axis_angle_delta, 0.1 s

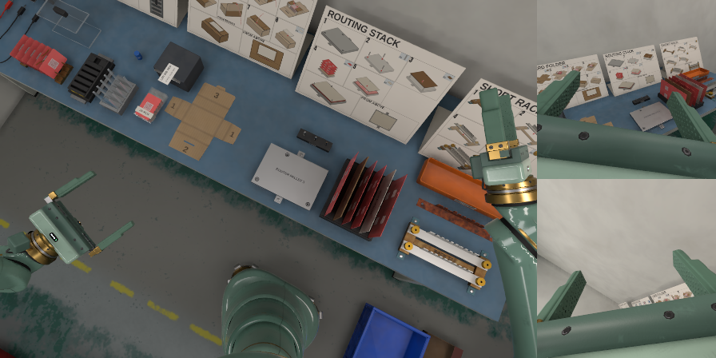R 648 -45 627, 77 61 20, 55 -46 -70, 110. L 219 465 446, 92 -39 -7, -40 -87 -28, 110. Base. Camera 290 151 1101, 18 9 -98, 49 -87 0

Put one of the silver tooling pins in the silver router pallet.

right position: -0.5 5.7 1.8; rotation: -0.18 0.96 0.19 12.9
left position: 0.0 0.0 0.0
base: 0.0 0.0 0.0
